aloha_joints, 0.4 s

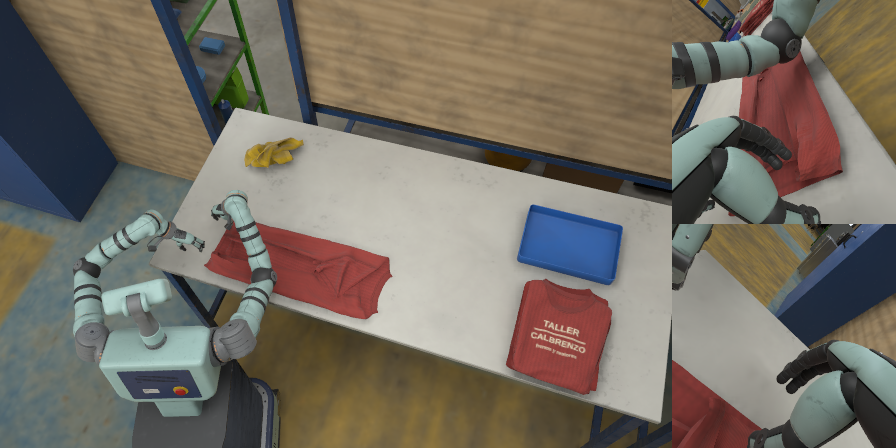R joints 71 22 -3 80 97 -126 16, 627 -112 935, 1 0 -100, 47 88 1, 49, tips 12 9 105, 18 70 105, 3 70 105. L joints 86 42 -49 95 123 -88 1, 507 -4 939, 0 -1 -100, 4 100 -1, 49, tips 12 -9 105, 18 -70 106, 3 -70 106. Torso joints 156. Base. Camera -554 -721 2877, 51 8 -86, 0 -100 -9
[1.502, 0.725, -0.863, 1.657, 2.142, -1.528, 0.020, 0.61, 0.012, -0.009, 0.105, 0.018, -0.070, 0.106, 0.003, -0.070, 0.106, 1.233, 0.384, -0.051, 1.403, 1.687, -2.191, 0.283, 0.61, 0.012, 0.009, 0.105, 0.018, 0.070, 0.105, 0.003, 0.070, 0.105, 0.156, 0.000, 0.000, 0.000]

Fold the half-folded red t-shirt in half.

[1.516, 0.597, -0.883, 1.554, 2.195, -1.586, -0.143, 0.61, 0.013, -0.009, 0.105, 0.018, -0.070, 0.106, 0.003, -0.070, 0.106, 1.282, 0.344, -0.042, 1.235, 1.670, -2.156, 0.077, 0.62, 0.013, 0.009, 0.105, 0.018, 0.070, 0.105, 0.003, 0.070, 0.105, 0.156, 0.000, 0.000, 0.000]
